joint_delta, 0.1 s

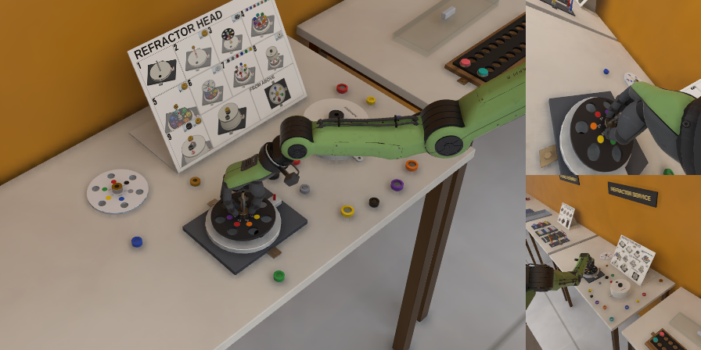R joints 43 4 47 -53 7, 715 -202 60, 1 2 -100, 99 -14 1, 16, tips 14 28 124, 24 60 125, 6 58 126, -10 43 56. Torso joints 827. Base. Camera 725 946 1286, -3 -71 -70, -100 4 1

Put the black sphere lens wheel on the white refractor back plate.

R502500488510500485t502515496i498491497m500496498r500500500 B500500500
